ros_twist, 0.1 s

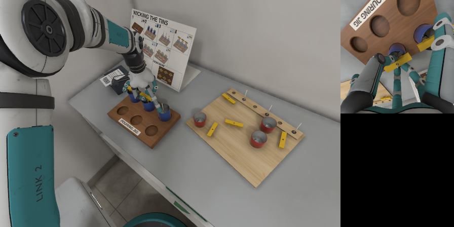R 528 393 105, -1 0 -100, 99 11 -1, 16, tips 0 -16 147, 105 -35 136, 10 13 147, -9 13 147, -105 -34 136. Base. Camera 269 -102 672, 36 49 -80, 69 -71 -12

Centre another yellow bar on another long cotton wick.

twist: {linear: {x: 0.002, y: -0.002, z: -0.022}, angular: {x: 0.00, y: 0.00, z: 0.00}}
gripper: {position: 0.002}
thumb: {thumb_x: 0.000, thumb_y: 0.000, thumb_z: 0.000}
index: {index_x: 0.000, index_y: 0.000, index_z: 0.000}
middle: {middle_x: 0.000, middle_y: 0.000, middle_z: 0.000}
ring: {ring_x: 0.000, ring_y: 0.000, ring_z: 0.000}
little: {little_x: 0.000, little_y: 0.000, little_z: 0.000}
cmd_vel: {linear: {x: 0.000, y: 0.000}, angular: {z: 0.00}}
